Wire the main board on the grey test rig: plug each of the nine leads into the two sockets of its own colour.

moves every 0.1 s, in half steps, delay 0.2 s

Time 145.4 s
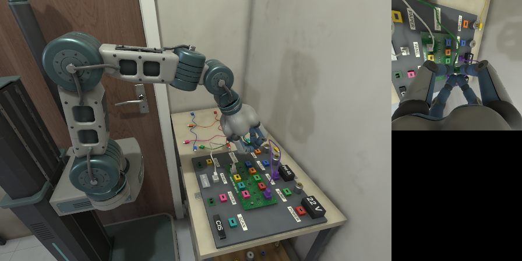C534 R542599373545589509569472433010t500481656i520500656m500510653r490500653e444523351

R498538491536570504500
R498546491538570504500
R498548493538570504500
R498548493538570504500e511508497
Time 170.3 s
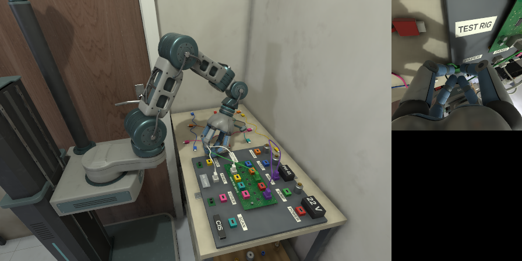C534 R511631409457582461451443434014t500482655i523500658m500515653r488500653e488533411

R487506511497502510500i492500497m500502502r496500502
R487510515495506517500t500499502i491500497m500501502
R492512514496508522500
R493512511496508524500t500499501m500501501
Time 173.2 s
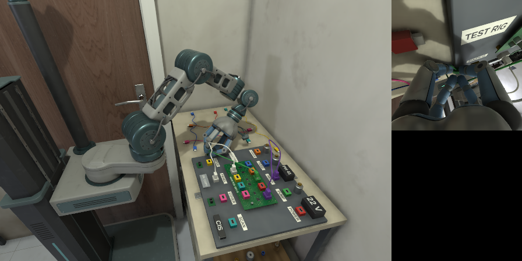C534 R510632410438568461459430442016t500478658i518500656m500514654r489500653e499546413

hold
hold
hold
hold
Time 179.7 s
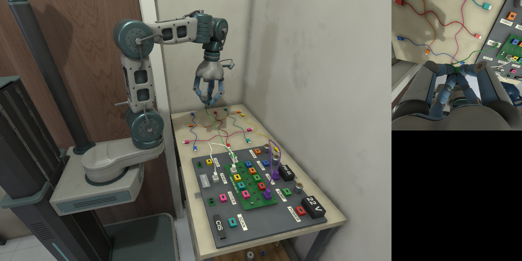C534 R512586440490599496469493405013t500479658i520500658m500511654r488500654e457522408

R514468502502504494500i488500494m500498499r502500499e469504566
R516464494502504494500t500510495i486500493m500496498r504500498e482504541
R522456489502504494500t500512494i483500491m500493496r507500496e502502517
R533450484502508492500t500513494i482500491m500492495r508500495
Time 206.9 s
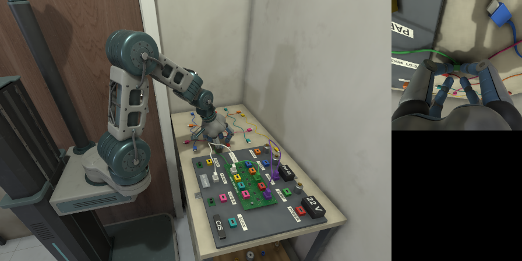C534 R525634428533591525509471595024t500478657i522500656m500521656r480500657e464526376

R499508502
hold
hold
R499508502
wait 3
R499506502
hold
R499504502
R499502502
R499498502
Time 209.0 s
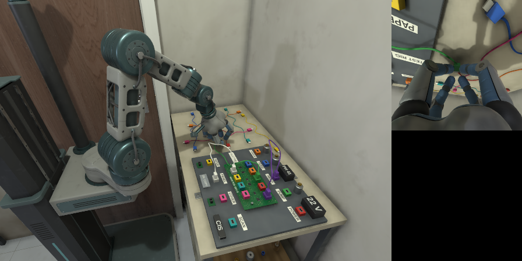C534 R525629428533591525509471595020t500479656i521500656m500518655r481500656e462525374

hold
R508492486490514499500
R518484474480526497500
R521482470474530495500
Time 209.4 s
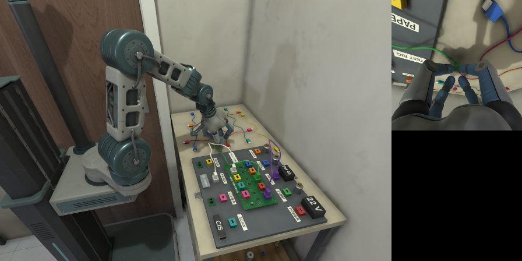C534 R525628427534592521512474596020t500479656i521500656m500518655r481500656e462524374

R521486468475532493500
R521496468475532491500
R519506468474532491500
R519510468476530489500e523520552
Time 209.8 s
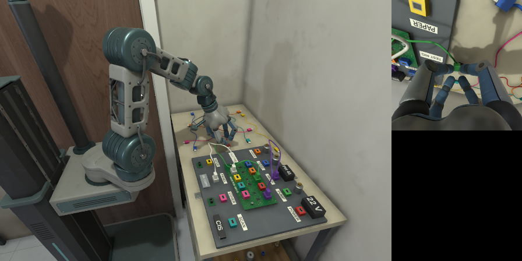C534 R531626419541591494535490593020t500479656i521500656m500518655r481500656e463525380

R519514470478528488500
R510520480
R504524495495506496500
R501524498
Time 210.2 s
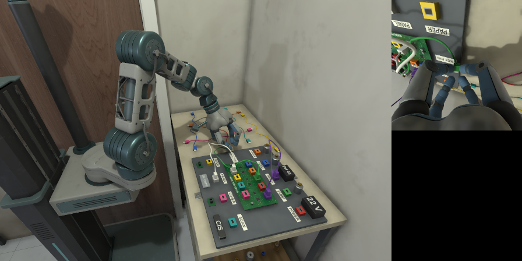C534 R534629414544587477548498588020t500479656i521500656m500518655r481500656e467528390

R501518498
hold
hold
hold
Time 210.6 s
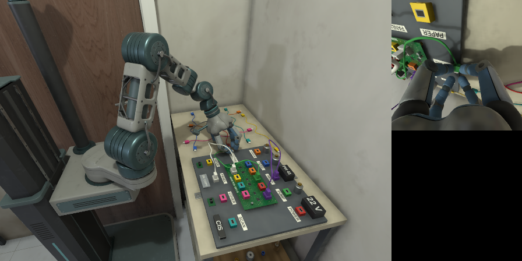C534 R534632414544586476549499587021t500478657i520500656m500518655r481500656e468529392

hold
R496506505501496490500
R493508509503492480500t500503499m500499499r502500499
R492508508505488474500t500504499m500498499
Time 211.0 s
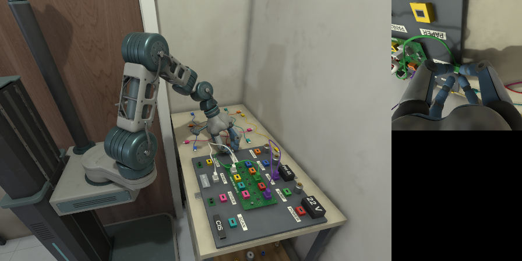C534 R534632414549584477547496588021t500477657i520500655m500518655r481500656e468529392

R493510504507490475500r502500499
R496510501505490474500t500503499i497500499m500499500
R496512499504490476500
R496512499504490476500
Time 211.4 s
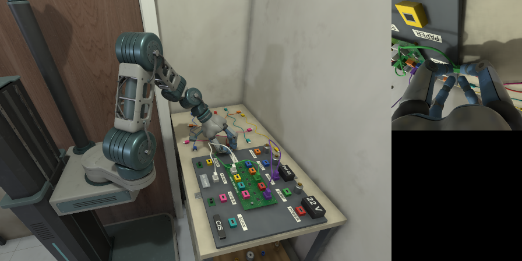C534 R533632415563576484540486590018t500479656i521500656m500516655r483500655e464529393

R496512499506490477500e485516517
R498516499505494483500e487520515
R500520500502496492500e494522513
R502518501e500510506
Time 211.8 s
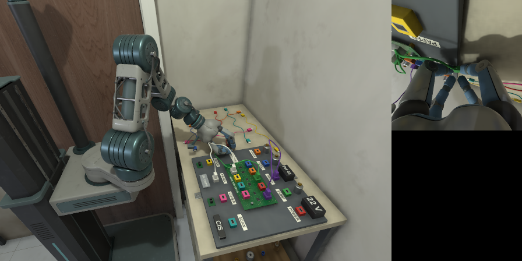C534 R532632415576564490532477592017t500480655i520500656m500516655r483500655e461532396

R502512501
R502506501
R502498501
R502490499
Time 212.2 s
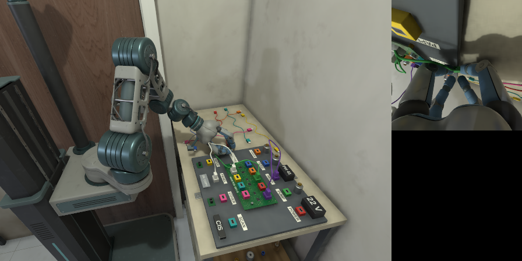C534 R532632415576564490531477592018t500479656i521500656m500516655r483500655e460532396

R501482498
R501476498i498500500m500501501r499500501
R500478500
R500486500i497500499
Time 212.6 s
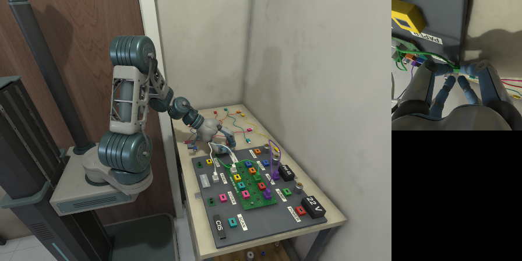C534 R532629415576565491531477592019t500478656i521500656m500516655r483500655e459530392

hold
R500500500
hold
hold
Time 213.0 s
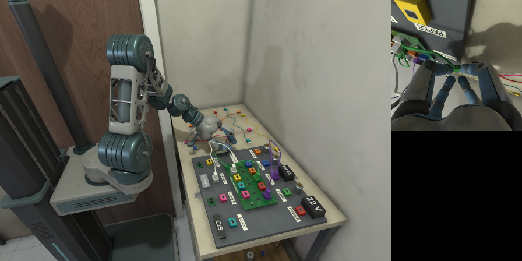C534 R532627415576565491531477592020t500479656i522500657m500517656r482500656e459529391

Rt500504499i493500497m500497498r503500498
Ri492500497m500496498r505500498
Rm500496498
Rt500504498i492500497m500497499
Rt500505498
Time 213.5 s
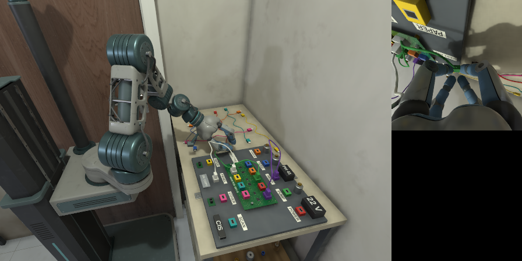C534 R532627415576565491531477592016t500479657i521500657m500514654r486500654e459529391

hold
hold
R505482495498496514500
R514462487496490530500
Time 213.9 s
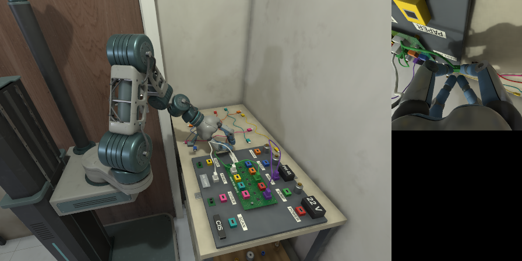C534 R532627415576565491531477592014t500479657i521500657m500513654r487500654e459529391

R524448473488480536500t500505498i491500496m500498499r502500499
R531442463480466536500t500507497i489500495m500496498r504500498
R538432452475454537500t500508497i487500494m500495497r505500497
R543422443474444541500t500509496i485500493m500493497r507500497
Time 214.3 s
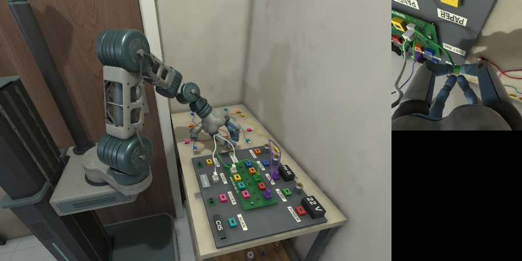C534 R537616409558582494517495598013t500480656i521500657m500512653r488500653e458524375

R546416438478438542500t500510496i483500492m500492496r508500496
R546416438481434540500t500511494i481500490m500491495r509500495
R543420433484430537500t500511495
R542428431487428534500i482500491
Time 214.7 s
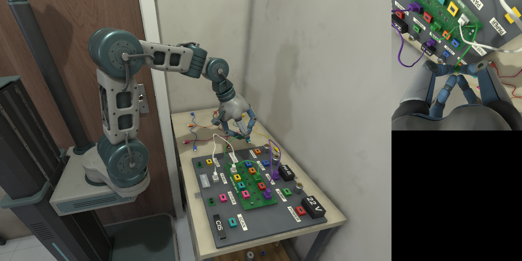C534 R546599397533594500472509595010t500481656i520500657m500510653r490500653e459524367

R537450425487426517500
R534474420485424502500
R531490417484422489500
R532500415483424485500
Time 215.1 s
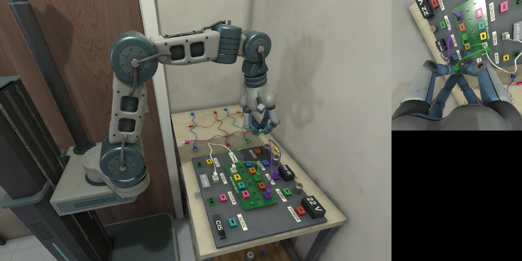C534 R553590383522598504431513571010t500481656i520500657m500510652r490500653e468526364

R532502413482424483500
R532502415482432483500
R529508433494474486500
R526514457509522490500e503508474
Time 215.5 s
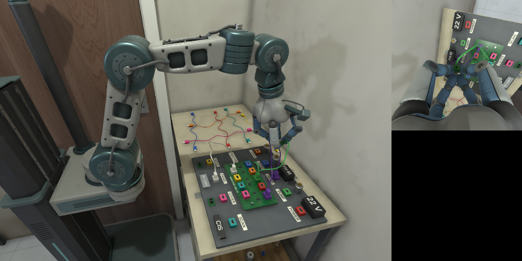C534 R561590363531595506407529520010t500480656i520500657m500510652r490500653e469527356

R519516483522556496500t500509496i485500492m500495497r505500497
R511514497527570499500t500507496i487500493m500497498r503500498
R510514503529574502500t500509496i485500492m500495497r505500497
R510514503529574502500t500510495i483500491m500493496r507500496
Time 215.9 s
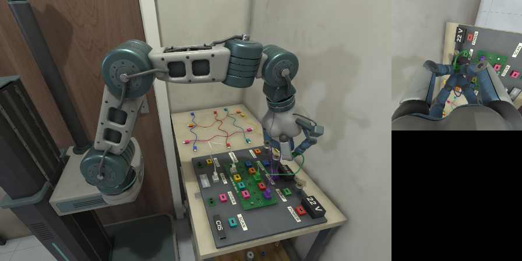C534 R565593360536593508423525559011t500480656i520500657m500510653r489500653e470528353

R509514498529574502500t500511495i482500491m500492495r508500495
R507514496531574502500
R509514496530574504500
R509516496530574504500
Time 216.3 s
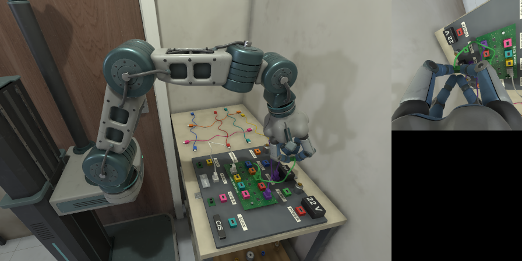C534 R567596359538592508466506594010t500480656i520500656m500510652r490500652e470528353

R507516496531574502500
R504516493531574502500
R505516491532574503500
R505516491532572503500
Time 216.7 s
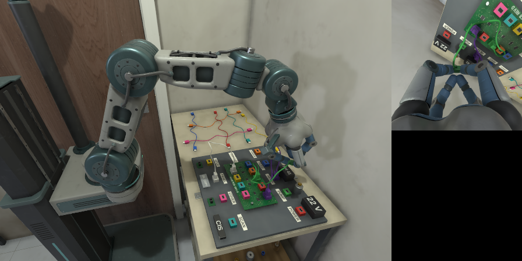C534 R568599358539592507519484597010t500480656i520500656m500510652r490500652e472528354

R503518490532572503500
R501516490532574503500e500504492
R501518490534574503500e500506492
R499518489534572503500
